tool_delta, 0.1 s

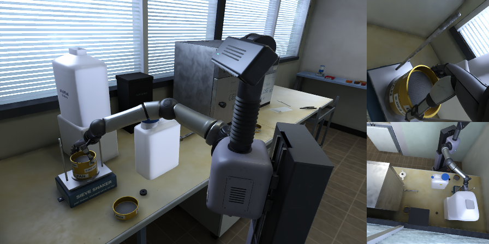R -419 598 879, -4 100 1, -90 -4 43, 81, tips 13 -19 99, 18 94 101, 3 94 103, -10 92 102. Base. Camera 769, 2 41 91, 100 -5 0

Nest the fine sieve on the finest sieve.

R500501488t500499500i500502499m500502499r500502499 B500500500
